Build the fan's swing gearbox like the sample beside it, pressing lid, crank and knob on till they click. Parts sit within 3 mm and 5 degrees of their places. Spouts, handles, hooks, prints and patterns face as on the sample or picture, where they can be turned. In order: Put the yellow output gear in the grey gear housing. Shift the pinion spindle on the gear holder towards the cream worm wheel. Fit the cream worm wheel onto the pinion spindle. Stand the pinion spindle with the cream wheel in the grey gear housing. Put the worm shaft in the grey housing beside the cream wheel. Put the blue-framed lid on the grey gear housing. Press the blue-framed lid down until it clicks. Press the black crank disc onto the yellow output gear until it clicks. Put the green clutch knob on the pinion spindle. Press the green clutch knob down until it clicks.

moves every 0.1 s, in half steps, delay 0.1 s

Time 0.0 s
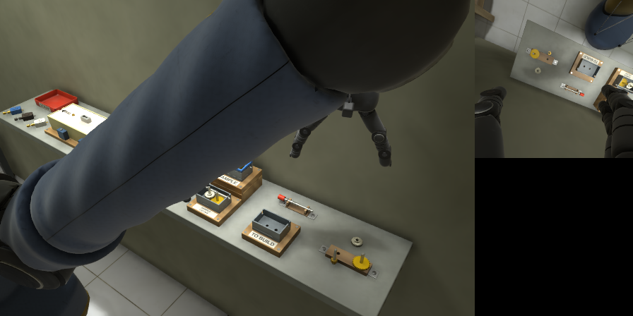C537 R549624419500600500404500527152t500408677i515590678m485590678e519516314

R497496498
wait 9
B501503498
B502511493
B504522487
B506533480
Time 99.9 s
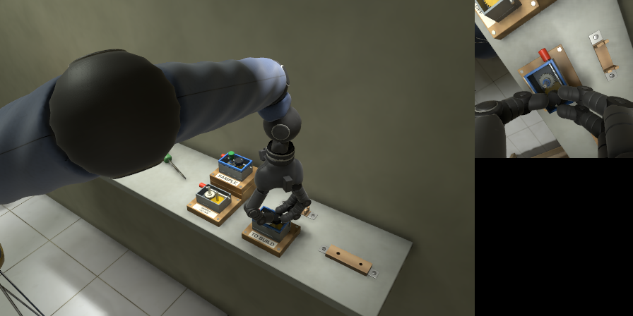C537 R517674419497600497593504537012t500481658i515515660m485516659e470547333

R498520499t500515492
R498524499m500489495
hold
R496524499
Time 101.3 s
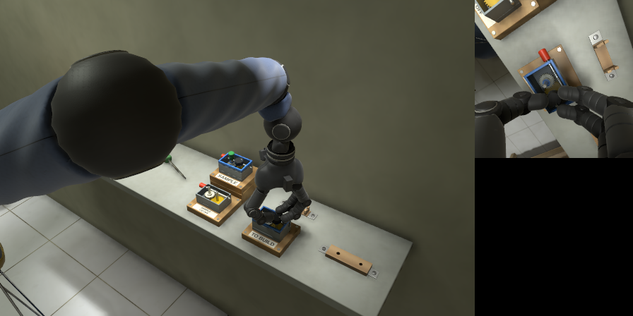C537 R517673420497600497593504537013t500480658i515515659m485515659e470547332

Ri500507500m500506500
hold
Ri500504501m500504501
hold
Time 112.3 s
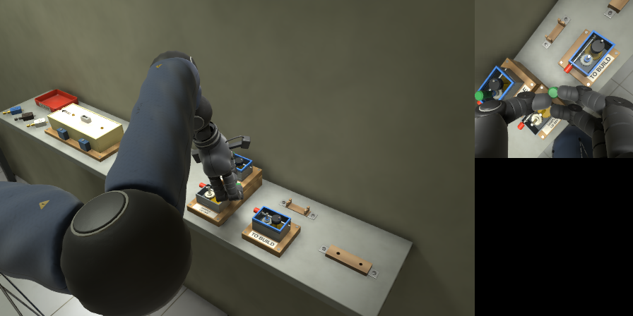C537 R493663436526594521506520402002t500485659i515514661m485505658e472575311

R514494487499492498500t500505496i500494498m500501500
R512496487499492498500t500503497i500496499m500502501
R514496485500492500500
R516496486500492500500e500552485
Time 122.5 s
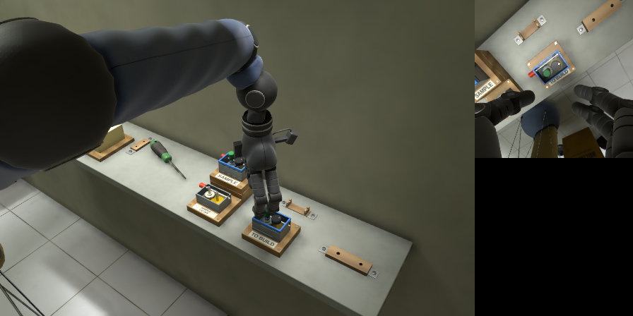C537 R507653417500600500526500403059t500458667i515540669m485540669e459536322

R496496499t500499501
hold
hold
hold
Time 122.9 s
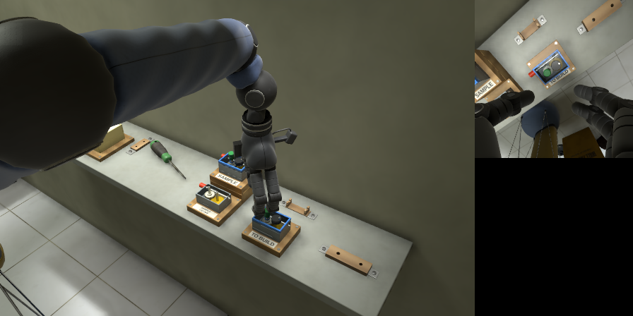C537 R507653417500600500526500403060t500458667i515540669m485540669e459536322

hold
hold
hold
hold
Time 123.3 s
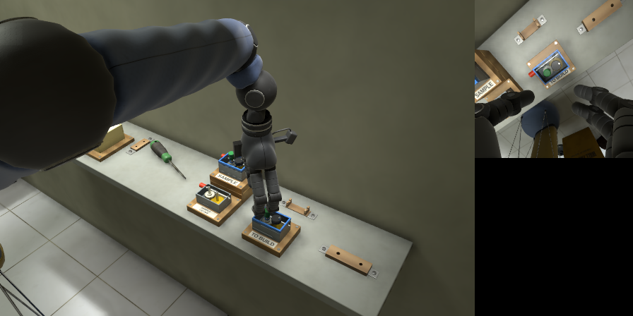C537 R507653417500600500526500403060t500458668i515540669m485540669e459536322

done
